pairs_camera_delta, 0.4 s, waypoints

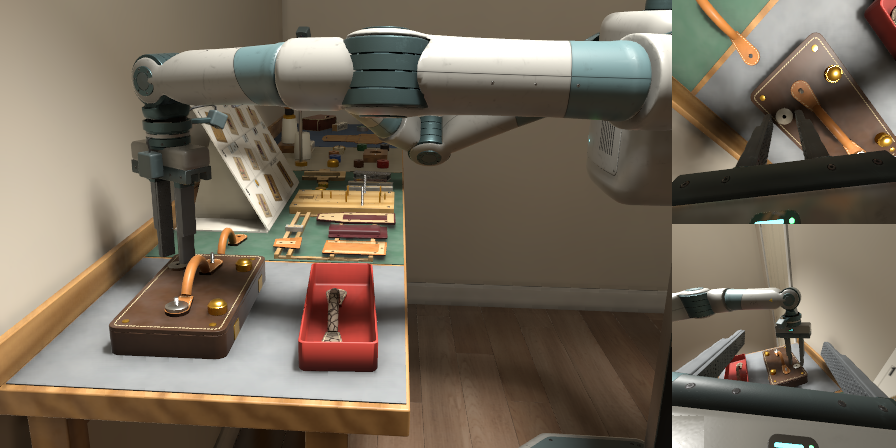R -122 -237 1181, -35 34 -87, -90 14 41, 128. L -244 42 1011, 0 96 29, 77 19 -60, 38. Base. Camera 398, 0 -96 -29

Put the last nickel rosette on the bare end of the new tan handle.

R: position x=+0 y=+0 z=+0 | L: position x=+0 y=+13 z=+4 | base forward=+0 left=+0 turn_left=+0.0
